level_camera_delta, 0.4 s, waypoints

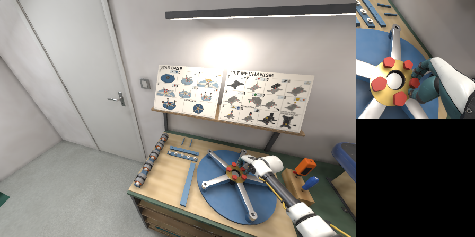R 398 703 449, 0 100 0, -12 0 99, 29, tips 15 25 124, 23 69 126, 6 69 126, -10 41 65, -22 40 58. Base. Head -13 35. Camera 817, 0 58 82, 100 0 0

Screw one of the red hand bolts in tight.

R503500500500434501499t500500501i500500500m500500500r500500501l500499501
